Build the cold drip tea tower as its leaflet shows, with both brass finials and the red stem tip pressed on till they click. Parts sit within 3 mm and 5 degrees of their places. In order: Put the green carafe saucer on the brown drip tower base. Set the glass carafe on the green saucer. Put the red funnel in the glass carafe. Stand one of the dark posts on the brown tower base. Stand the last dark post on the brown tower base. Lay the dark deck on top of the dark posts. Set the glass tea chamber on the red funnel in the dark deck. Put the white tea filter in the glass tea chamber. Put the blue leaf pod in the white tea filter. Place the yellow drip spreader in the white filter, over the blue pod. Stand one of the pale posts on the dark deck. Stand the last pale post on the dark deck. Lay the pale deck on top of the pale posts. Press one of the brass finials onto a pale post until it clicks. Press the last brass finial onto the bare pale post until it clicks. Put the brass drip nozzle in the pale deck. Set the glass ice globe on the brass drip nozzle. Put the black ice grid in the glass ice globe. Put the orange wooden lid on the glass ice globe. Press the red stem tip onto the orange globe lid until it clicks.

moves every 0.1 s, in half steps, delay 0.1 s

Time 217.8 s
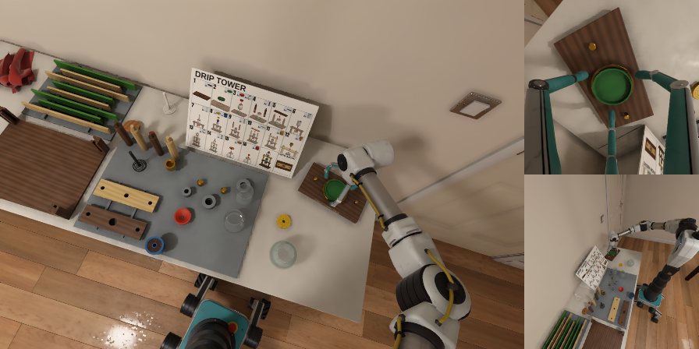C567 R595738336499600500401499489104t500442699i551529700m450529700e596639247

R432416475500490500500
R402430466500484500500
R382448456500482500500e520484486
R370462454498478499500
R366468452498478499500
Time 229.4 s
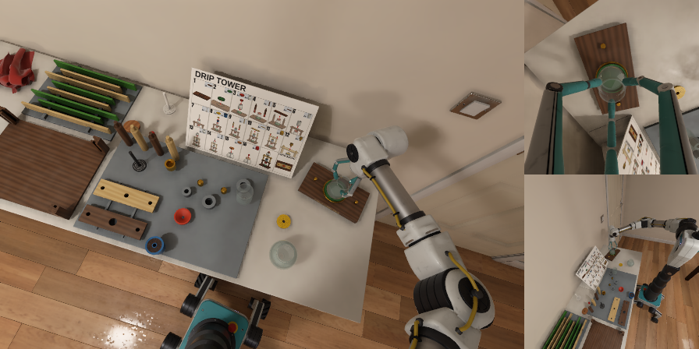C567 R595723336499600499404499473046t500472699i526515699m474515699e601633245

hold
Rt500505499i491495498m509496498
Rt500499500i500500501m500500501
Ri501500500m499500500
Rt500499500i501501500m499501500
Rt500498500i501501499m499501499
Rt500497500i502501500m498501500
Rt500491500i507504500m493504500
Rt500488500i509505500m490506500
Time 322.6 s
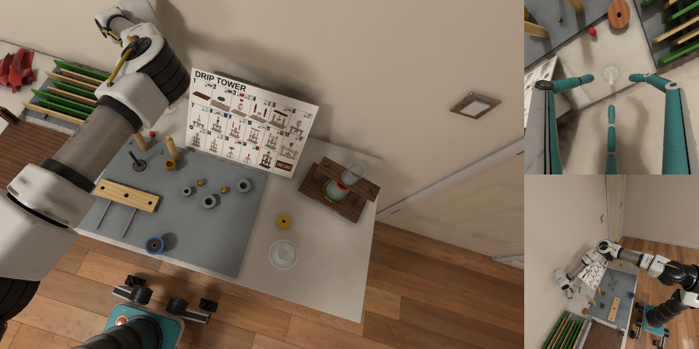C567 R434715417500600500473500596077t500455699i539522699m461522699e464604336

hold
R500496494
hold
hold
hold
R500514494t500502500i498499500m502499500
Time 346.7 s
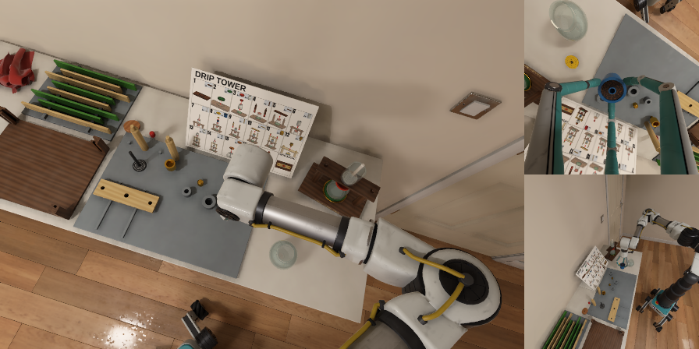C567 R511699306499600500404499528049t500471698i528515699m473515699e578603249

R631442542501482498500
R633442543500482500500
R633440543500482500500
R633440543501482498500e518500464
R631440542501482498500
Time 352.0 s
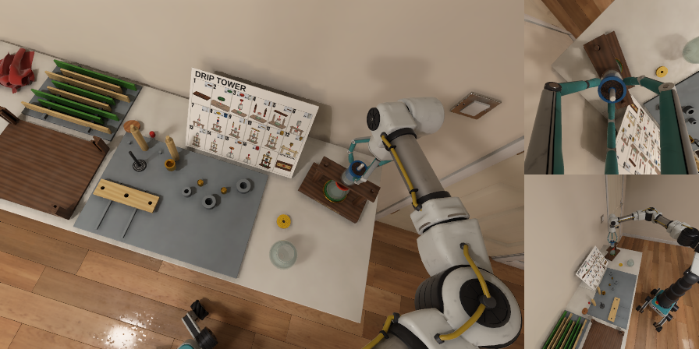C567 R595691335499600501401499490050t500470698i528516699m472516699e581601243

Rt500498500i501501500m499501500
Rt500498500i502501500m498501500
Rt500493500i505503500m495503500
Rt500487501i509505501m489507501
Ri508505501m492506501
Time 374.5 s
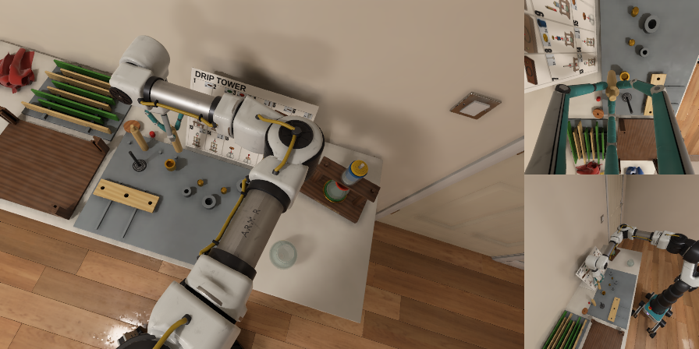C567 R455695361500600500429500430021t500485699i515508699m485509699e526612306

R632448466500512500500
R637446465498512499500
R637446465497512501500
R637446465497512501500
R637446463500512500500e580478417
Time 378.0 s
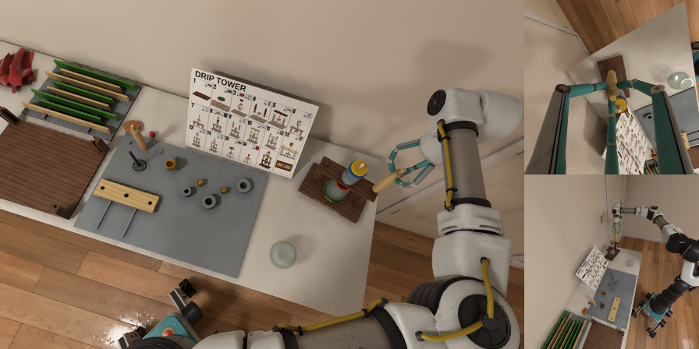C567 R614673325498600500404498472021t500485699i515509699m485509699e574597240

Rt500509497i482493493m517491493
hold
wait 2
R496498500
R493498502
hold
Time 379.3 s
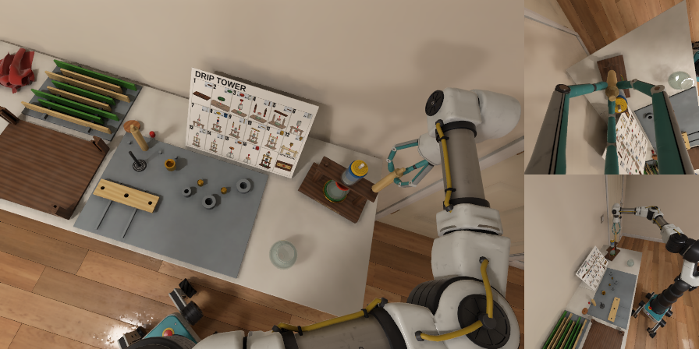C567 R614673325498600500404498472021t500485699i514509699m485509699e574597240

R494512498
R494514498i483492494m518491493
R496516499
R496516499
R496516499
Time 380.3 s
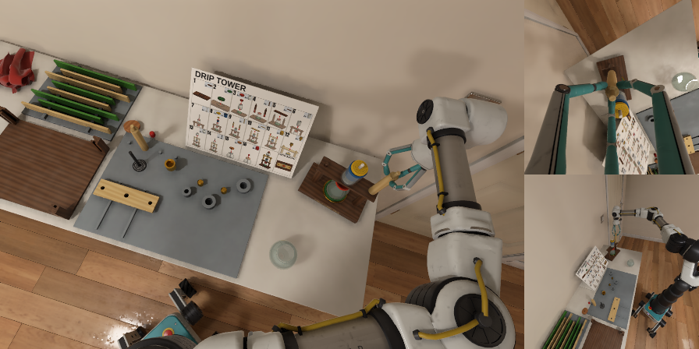C567 R613679325499600500404499473021t500485699i515509699m485509699e575598240

hold
R496500499t500505499i491496497m509496497
Rt500500501i500500501m500500501
Rt500499500i501500500m499500500
Rt500499500i501501500m499501500
Rt500498499i501501499m499501499
Rt500497500i502501500m498501500
Rt500491500i507504500m493504500
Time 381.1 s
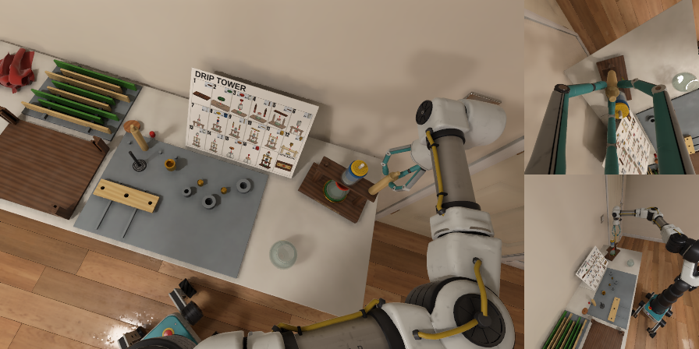C567 R613680325499600500404499473025t500482699i517510699m483510699e575599240

Rt500490501i508505501m492504501
Rm494503500
Rt500497500
Ri501500500
Rt500499500i501500500
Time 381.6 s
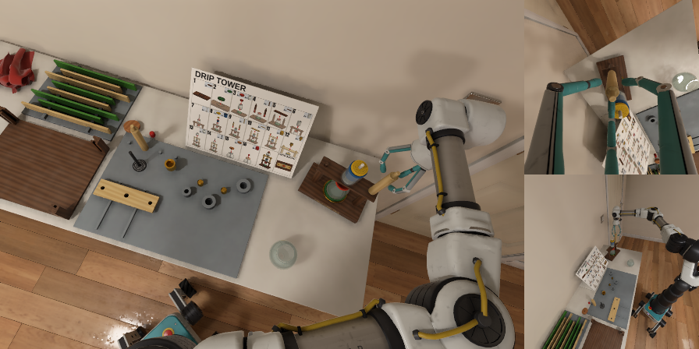C567 R613680325499600500404499473046t500471699i525515700m474515699e575599240

R496484499
R496460499
R494424498
R492392499
R471382504500494500500
R436398512500488500500
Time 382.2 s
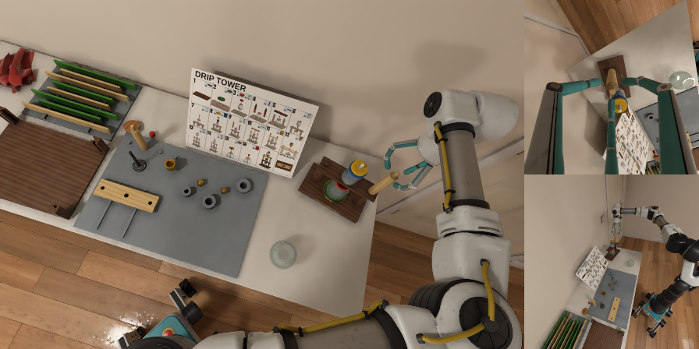C567 R613671325499600500404499473047t500470699i526515700m474515699e574596239

R400434523500482500500
R372474529500478500500
R358504533500476500500
R351522534500474500500
R349528534499474502500e497516526
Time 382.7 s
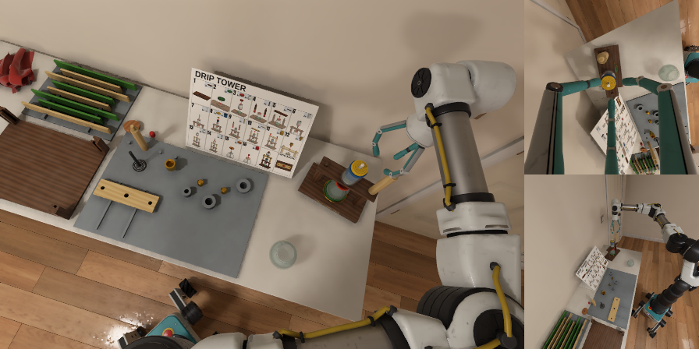C567 R596659329500600500407500462047t500470699i526515700m474515699e574591238

R349530534499474502500e495518537
R349532534499474502500e493518542
R349532534499474502500e490516550
R349532534499472502500
R349530534500472500500
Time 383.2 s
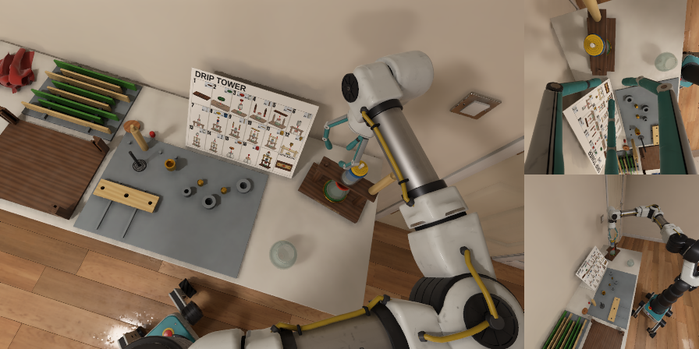C567 R568665336500600500415500447047t500470699i526515700m474515699e573593243

R349530534500472500500
R350532532500474500500
R351532532502474501500e473520579
R351532532501474503500
R351530532501474503500
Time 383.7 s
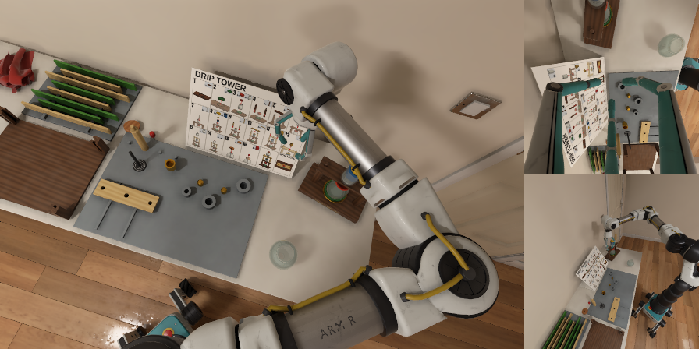C567 R539672343500600500426500432047t500470699i526515700m474515699e570595255

R351530532500474500500
R350530532500474500500
R350532532500474500500
R350532532502474501500
R351532532502474501500
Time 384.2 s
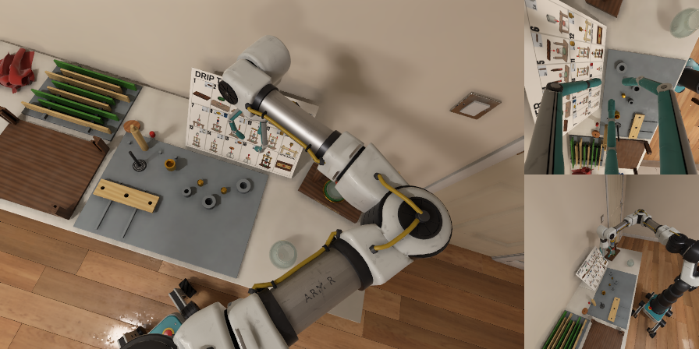C567 R511678350500600500439500420047t500470699i526515700m474515699e561599273

R351530532502472501500
R351532532500472500500
R352532530500472500500
R352530530500474500500
R352530530502474501500e400536580
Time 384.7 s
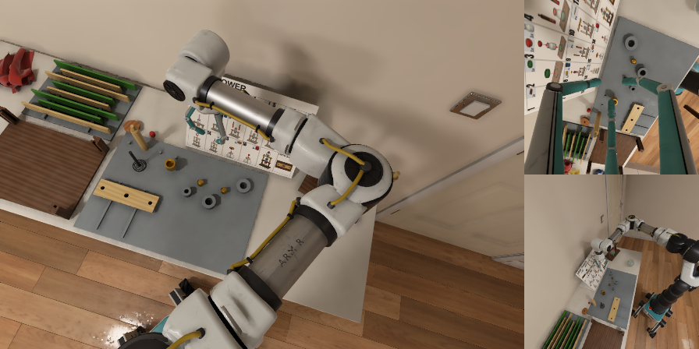C567 R482685357500600499455500411047t500470699i526515700m474515699e546605291

R352530530502474501500e393530575
R352530530502474501500e390530568
R352530530502474501500
R352530530502474501500
R352530530502474501500
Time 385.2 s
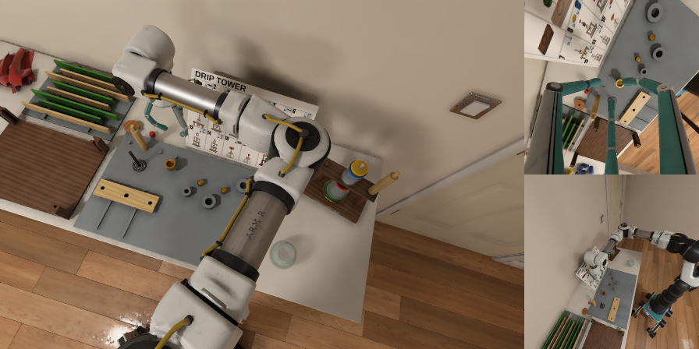C567 R453691364500600499471499404047t500470699i526515700m474515699e525612306

R355530529502474501500
R362528528502474501500
R378524523502478501500e379518528
R404518518502482501500e402514517
R436510511
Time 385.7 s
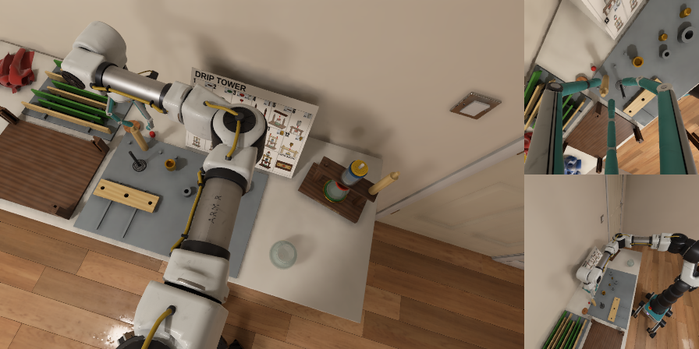C567 R426698370500600499488499401047t500470699i526515700m474515699e500618315

R466504505
hold
R494498498
hold
hold
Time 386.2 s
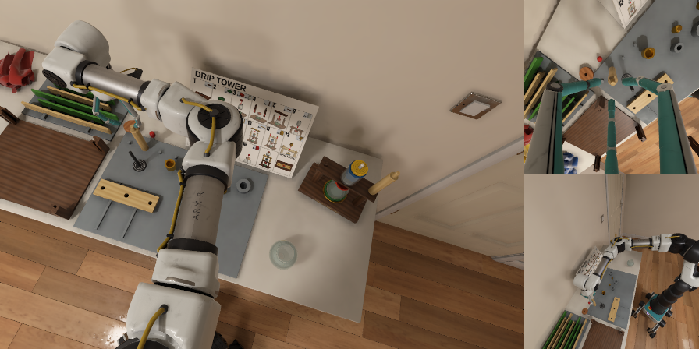C567 R418700372500600500493500400047t500470699i526515700m474515699e492619316

hold
hold
R501496496
R504496495
R507496494
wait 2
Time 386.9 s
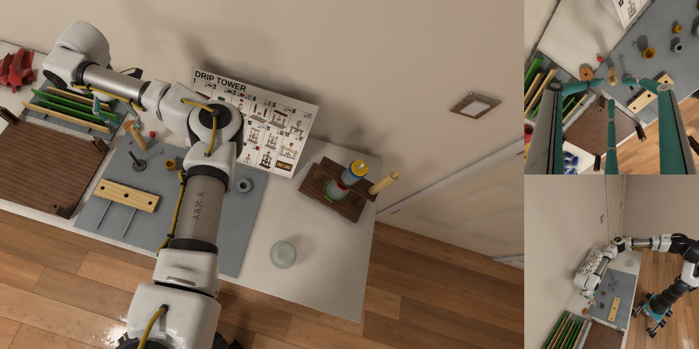C567 R418700372500600500493500400047t500470699i526515700m474515699e492619316

hold
hold
R500520496
R500544496
R500568496
R499578497
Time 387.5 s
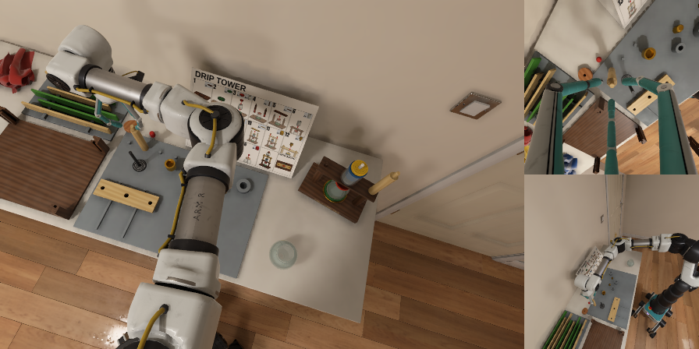C567 R418703371500600500493500400047t500470699i526515700m474515699e492619316

R501570498
R501554496
R501532496
hold
hold
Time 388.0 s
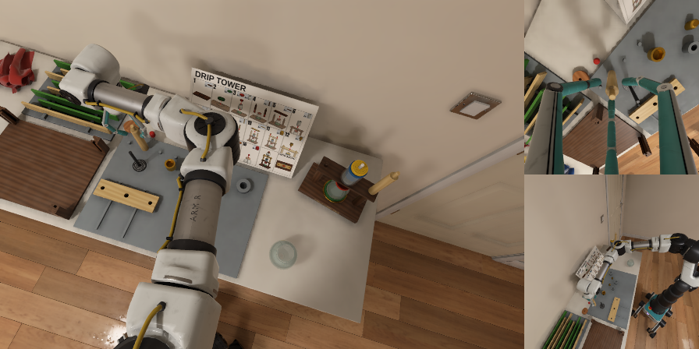C567 R418715371500600500493500400047t500470699i526515700m474515699e490625315

hold
hold
Rt500503500i497498500m502499500
Rt500508500i492496500m507496500
Rt500512500i489494500m510495500
Rt500512500i489494500m510495500
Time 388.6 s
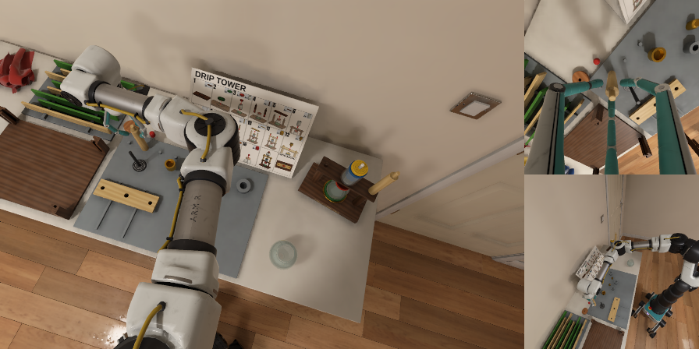C567 R418716372500600500493500400035t500477700i520512700m479512699e490625315

Rt500510500i495497500m510494500
Rt500501500i498499499m501499500
Rt500505498i491494496m507496497
Rt500510496i484491494m513492494
Rt500512496i484491494m516491494
Rt500511496i484491494
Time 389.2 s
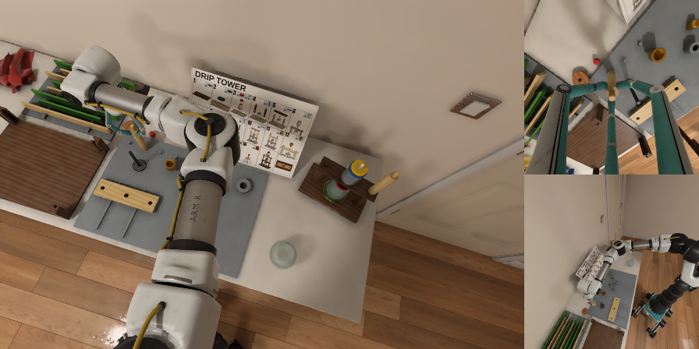C567 R419716372500600500493500400021t500485699i514508699m484509699e490625315

Rt500511496i484491494
Ri483491494m516491494
Rt500511496i483490493
Rm517491493
Rt500512496i482490493
R500492496m518491493
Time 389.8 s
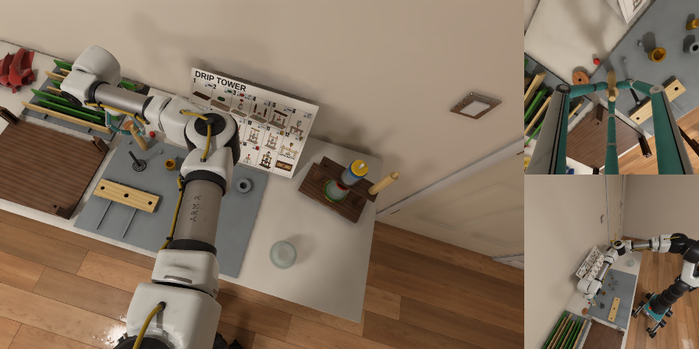C567 R419716371500600500493500400020t500485699i514508699m485509699e490625315

R500476496
R499458497
R499448497
R499450497
R500464496
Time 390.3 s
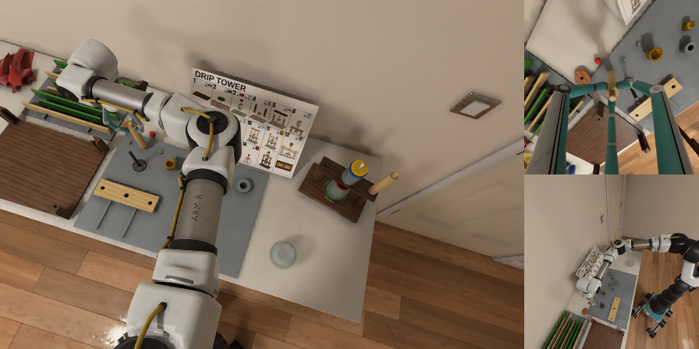C567 R418710372500600500493500400020t500485699i514508699m485509699e491624315

hold
hold
hold
hold
R526490493500504500500e522490499
R554484488500510500500
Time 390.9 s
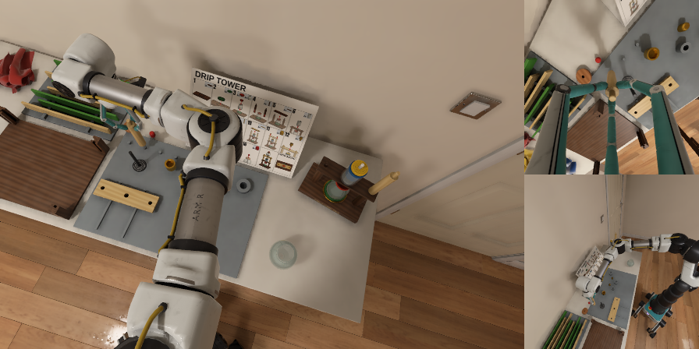C567 R418707371500600500493500400020t500485699i514508699m485509699e492622316

R590476482500518500500
R615470477499526502500
R635466475497530501500i481491493
R644462474497532501500
R646462473498532499500
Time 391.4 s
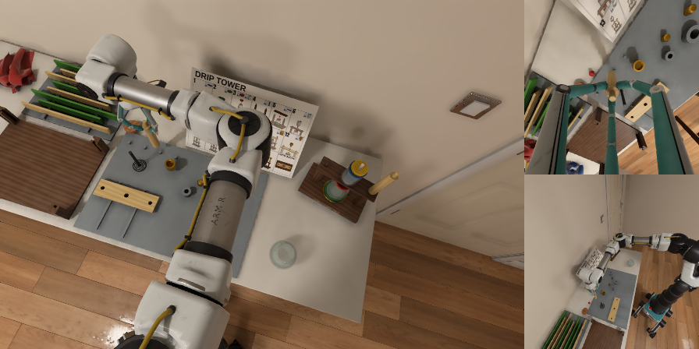C567 R434704369500600500481500402020t500485699i514508699m485509699e508618313

R647460471498532499500
R647462471498532499500
R649460472498534499500
R647460471500534500500
R648460474500534500500
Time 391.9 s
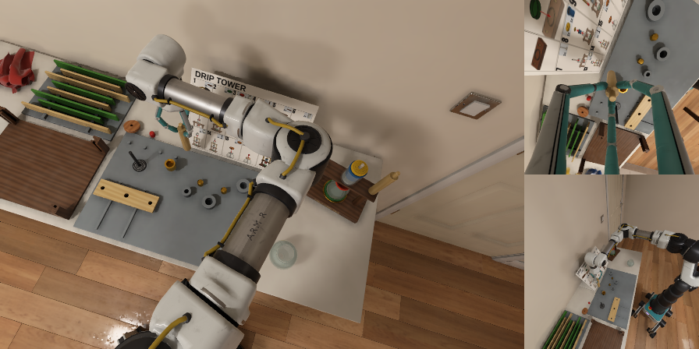C567 R463697364499600499460499408020t500485699i514509699m485509699e531612303

R649462472498532499500
R649462472498532499500
R647462471498532499500e577468426
R646460473498534499500
R647460471498534499500
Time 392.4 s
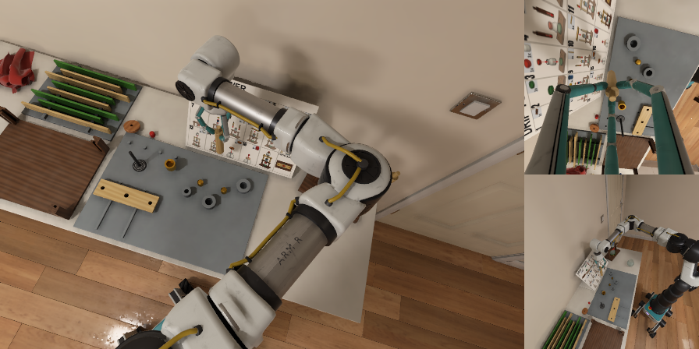C567 R492690360499600499441499419020t500485699i514509699m485509699e550603288

R647462471498532499500
R649462472498532499500
R649462472500532500500e546478428
R649462472501534498500e541480430
R649462472501534498500e535484434
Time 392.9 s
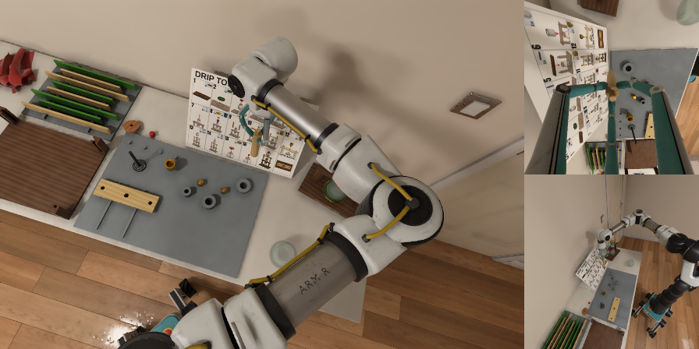C567 R520683355499600499425498434020t500485699i514509699m485509699e561598273

R647462471499534497500e529484440
R646460473498532499500e524488447
R646462473500532500500e520492456
R646464473500532500500
R642470474500532500500
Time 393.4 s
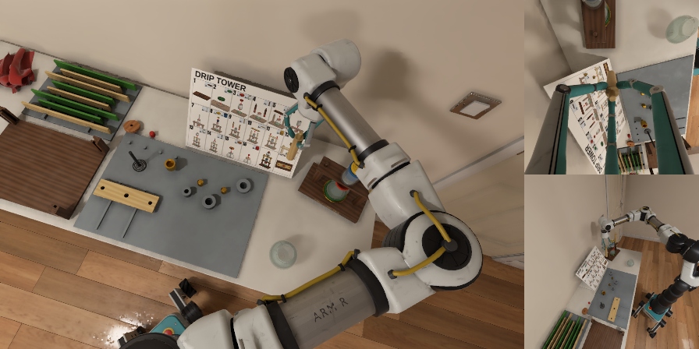C567 R549676350499600499412498453020t500485699i514509699m485509699e568594260

R633474475500530500500t500511496i481492493m519492493
R610484479501524498500
R581494483499518497500
R549498488499512497500
hold
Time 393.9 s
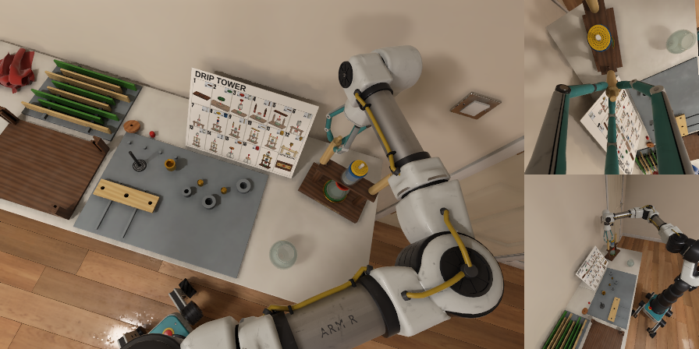C567 R574673346498600499405498470020t500485698i514509699m485510699e570593253

hold
hold
hold
hold
R496498499502500501500
hold
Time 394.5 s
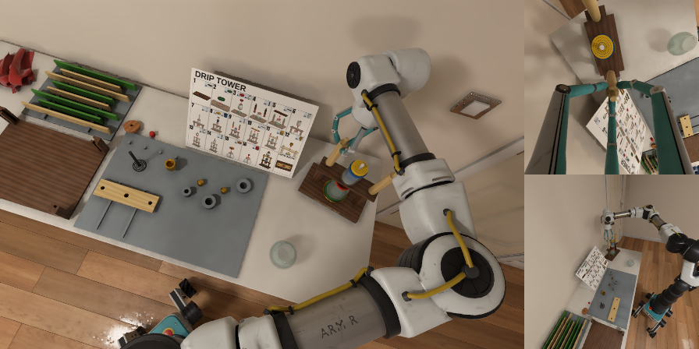C567 R577673346499600499404498473020t500485698i514509699m485510699e570592253

R496500499
R498504499499500502500
R498508499
R497510501499500504500
R498512499
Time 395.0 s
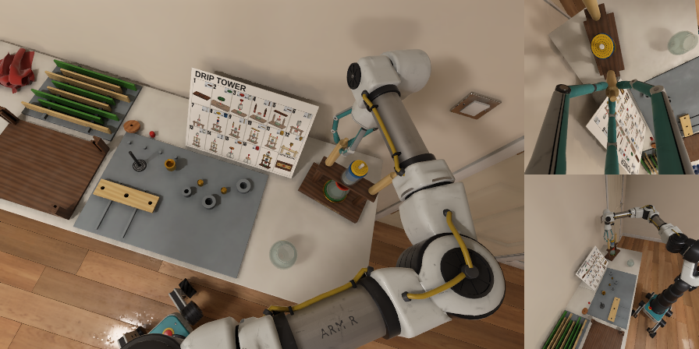C567 R577674346498600499404498472020t500485698i514509699m485510699e570593253

R498514499
R498516499
R498516499
R497516497
R497514497
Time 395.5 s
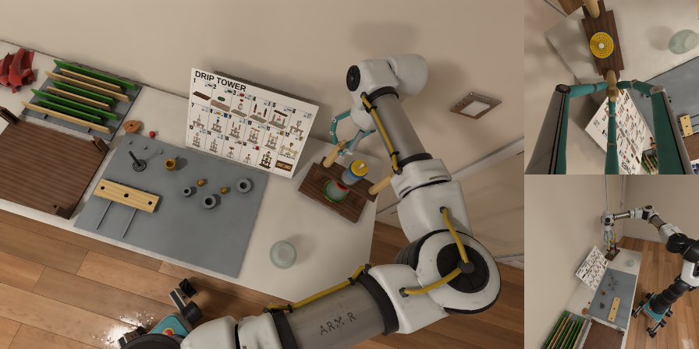C567 R577677346497600499404496473020t500485698i514509699m485510699e570594254

R497512497
hold
hold
Rt500510497m519490492
hold
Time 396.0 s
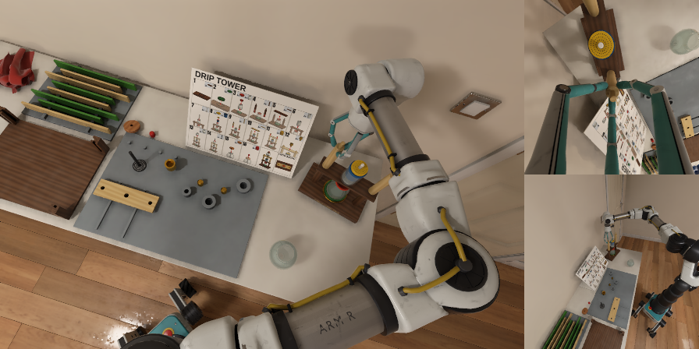C567 R577679346497600499404496473020t500485698i514509699m485510699e570594254

hold
Rt500505499i490496497m510495497
Rt500501500i500500501m500500501
Rt500499500i501500500m499501500
Rt500498500i501501500m499501500
Ri501501499m499501499
Rt500497500i502501500m498501500
Rt500491500i508504500m493503500
Rt500489500i509504500m493504500
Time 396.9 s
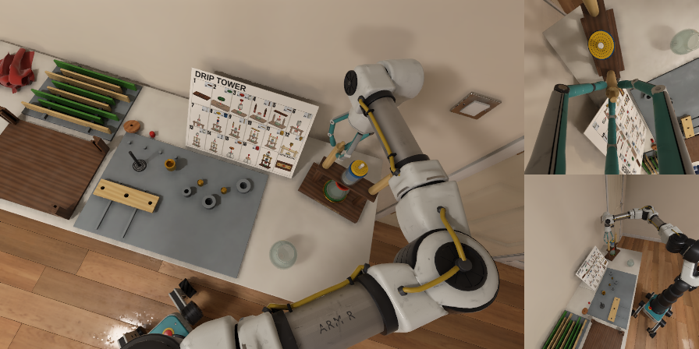C567 R577680346497600499404496473027t500482699i517511700m482512699e570594254

hold
Rt500496501m498501500
hold
hold
R499484497
R499460497
